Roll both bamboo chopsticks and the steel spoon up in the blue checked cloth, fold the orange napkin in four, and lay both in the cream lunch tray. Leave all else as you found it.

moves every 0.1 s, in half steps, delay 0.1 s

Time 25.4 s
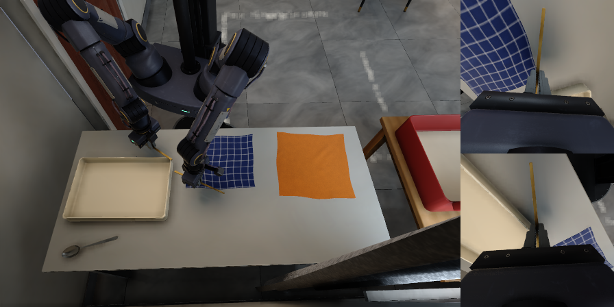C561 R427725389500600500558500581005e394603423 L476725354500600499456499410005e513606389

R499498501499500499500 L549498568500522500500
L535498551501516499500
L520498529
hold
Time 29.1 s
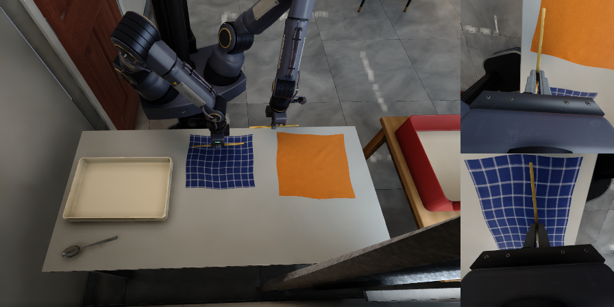C561 R491725392500600500493500600005e444603396 L549725415500600500507500400005e556601458

R509552505500510500500
R509570505500510500500
R504572504499508499500
R500558503
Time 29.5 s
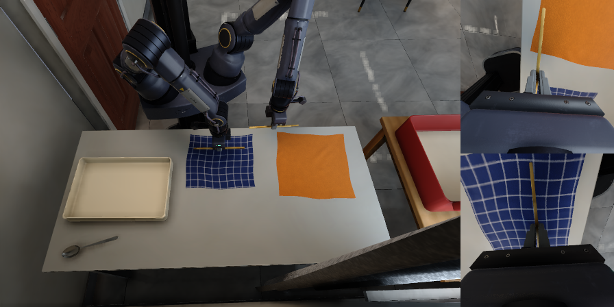C561 R493734392500600500498500600005e452608395 L549725415500600500507500400005e556601458

R499540501500502500510
R500516500500500500508
hold
hold
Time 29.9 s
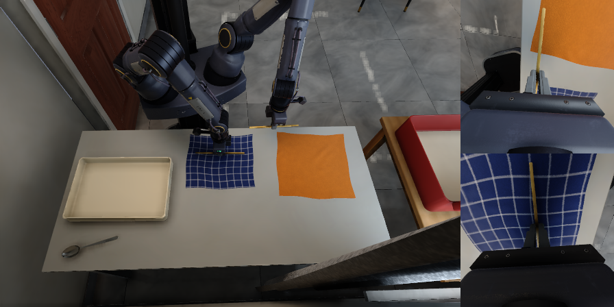C561 R493743392500600500500500600005e458614394 L549725415500600500507500400005e556601458

hold
hold
hold
hold
R497474500 L477500490
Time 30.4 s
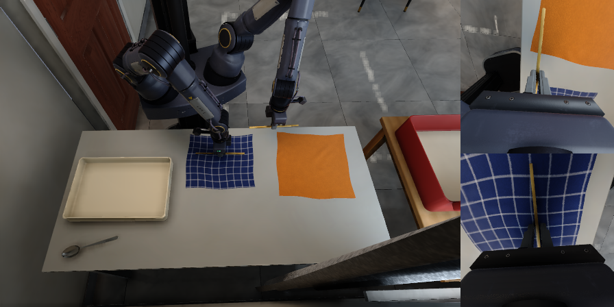C561 R493743392500600500500500600013e458614394 L549725415500600500507500400005e556601458

R494446497500500500514 L451502477500502500500
R479430484500498500500 L424504464500504500500
R457430467500496500500 L410506457500504500500
R435452447501494499500 L401508451500504500500
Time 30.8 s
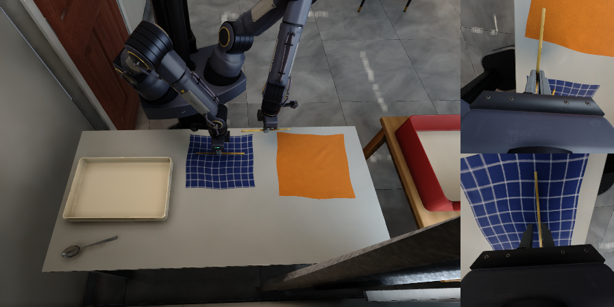C561 R491732390500600500499500600024e451608395 L539726410500600500506500400005e553601452

R421478432500494500500 L398508452
R414494428500492500500 L401506451499504501500
R414496428500492500500 L403506453
R414494428500492500500 L403506453500504500500
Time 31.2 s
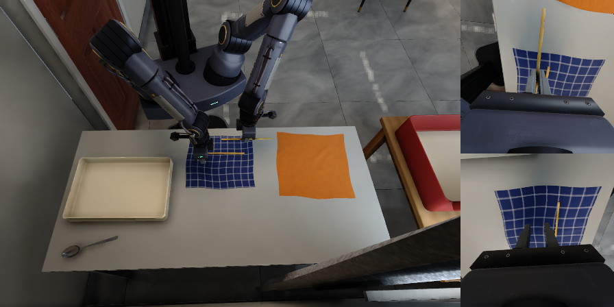C561 R475727376500600500494500600027e434604390 L518728399500600500503500400005e544604438

R414494425499492501500 L400510453500504500500
R415494427499494501500 L406518455
R414494425500494500500 L416530459499504501500
R414494425500492500500 L446546473
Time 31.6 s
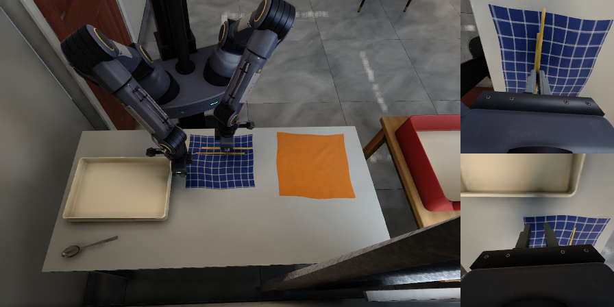C561 R457727361500600500489500599027e418605386 L498731390500600500501500400005e532608425

R415494427499492501500 L477556490
R418494429499492501500 L497550500
R417494428500492500500 L501536501500500500510
R414492425499492499500 L501516501500500500508
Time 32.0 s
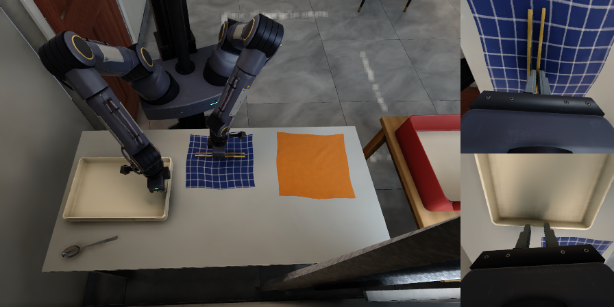C561 R439726346500600500483500599027e405607384 L493741387500600500500500400005e525616416

R415494427499492499500
R415494427499492501500
R415494427499492501500
R417492428499492501500
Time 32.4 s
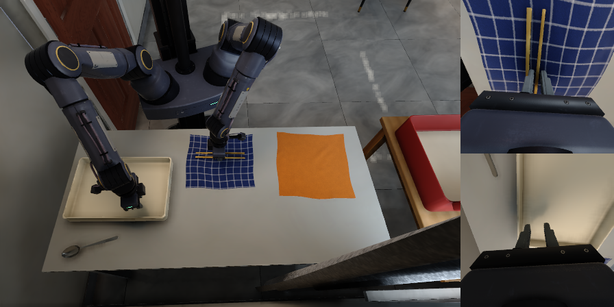C561 R421725330500600500478500597027e395612382 L493743387500600500500500400013e525618415

R416492429500492500500
R417494428500492500500
R417494428499492501500
R417494428499492501500
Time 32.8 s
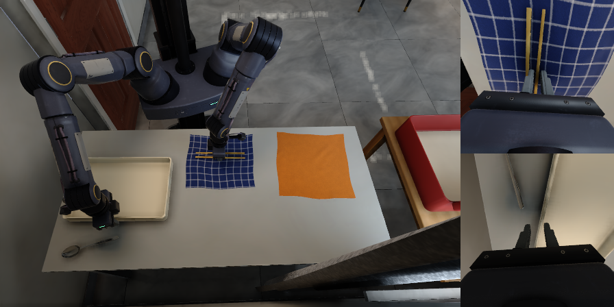C561 R403724315500600501472500596027e388620379 L493743387500600500500500400013e525617415

R423494433500494500500
R436494445499496499500
R454494461497496500500
R475496480
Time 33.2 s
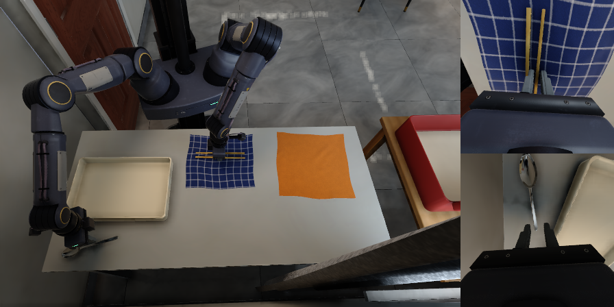C561 R388723302501600501468500595027e384631374 L493743387500600500499500400013e525617415

hold
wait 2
R501496501
hold
L502500504
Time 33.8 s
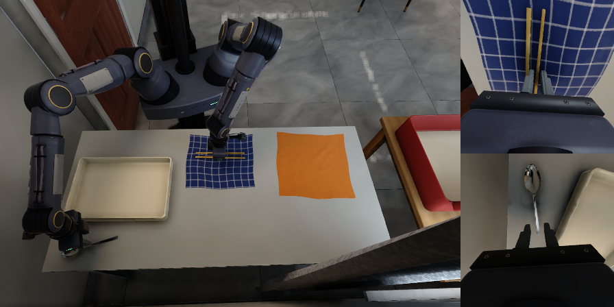C561 R386723300500600500467500594027e384633373 L493743387500600500499500400013e525617415

hold
L503500503
hold
hold
L500498503
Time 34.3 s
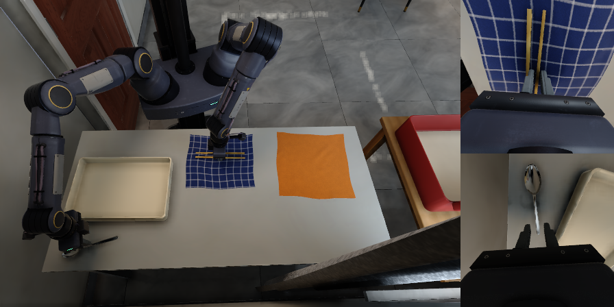C561 R386723300500600500467500594027e384633373 L493743388500600500499500400013e525617415

R499510501 L500486503
R497532500500498500500 L500464503
R496556499 L510442509499500499521
R494572497500498500500 L525428520
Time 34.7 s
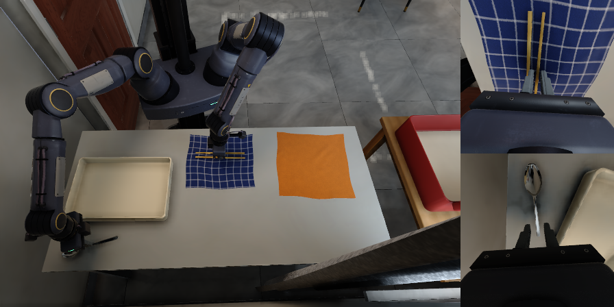C561 R385727300500600500466500594027e384635372 L493738388500600500499500400013e526615416

R494574497 L547436534
R497560500499498501500 L571464550
R501538501499498501473 L584486559
R500520503 L587494562
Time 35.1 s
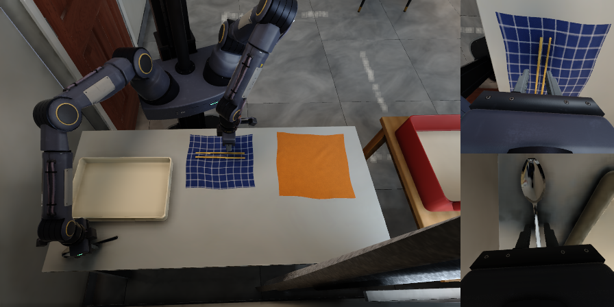C561 R384741299500600500465500594027e384645368 L504728395500600500499500400034e534606428

R500508503 L590494562
L588494563
L587494562
L591494563
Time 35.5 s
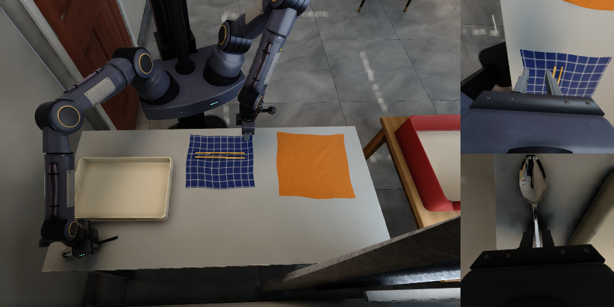C561 R384743299500600500465500594009e384646368 L523727407500600500499500400034e544602441

L590492562
L585492561
L575494554
L559496542
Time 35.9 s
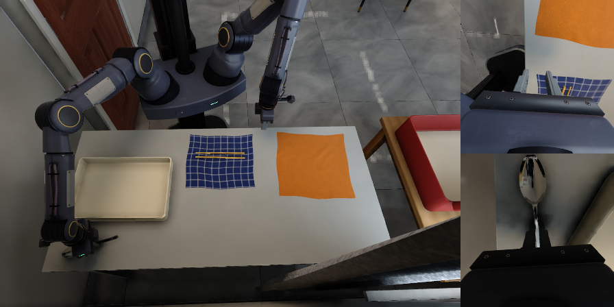C561 R384743299500600500465500594008e384646368 L541725419500600500499500400034e552599456

L537498528
hold
hold
L500498500
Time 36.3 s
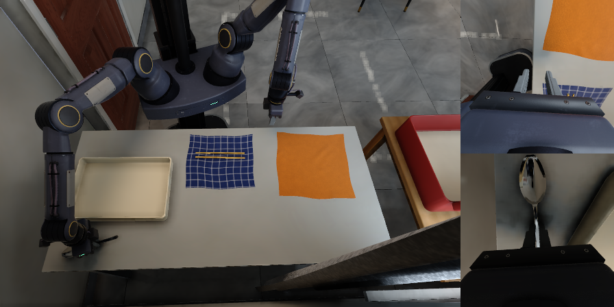C561 R384743299500600500465500594008e384646368 L547725424500600500499500400034e554598463

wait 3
R501496501
L500500503
hold
hold
R500472503
